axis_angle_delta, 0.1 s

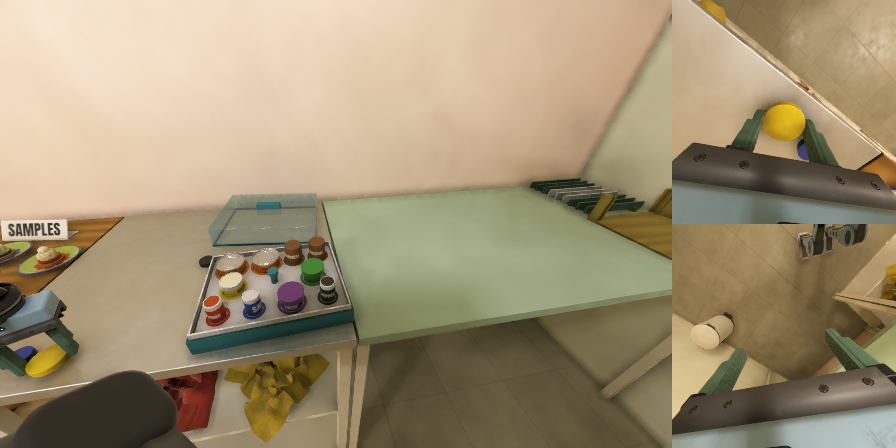R 339 -369 337, 0 0 -100, 0 100 0, 110. L 160 609 22, 0 1 -100, -89 45 0, 54. Base. Head 30 32. Camera 211 44 451, 74 42 -53, 49 -87 0

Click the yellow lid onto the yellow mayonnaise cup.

right position: 0.0 0.0 0.0
left position: 3.3 -2.2 1.7; rotation: -0.33 0.75 -0.58 0.2; gripper: 4.6
base: 0.0 0.0 0.0
